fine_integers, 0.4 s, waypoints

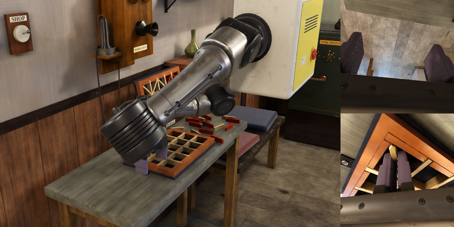R 440 106 33, 0 0 -100, 71 -70 0, 7. L 260 299 139, 0 -1 -100, 1 -100 1, 94. Camera -315 1119 668, 49 -80 -35, -85 -53 -1
43983,10613,3274,28994,12076,28,650,25999,29950,13889,31320,102,-75,9390

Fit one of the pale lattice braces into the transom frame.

43970,10619,2941,28993,12057,25,39,26001,29951,13894,31319,103,-78,9390
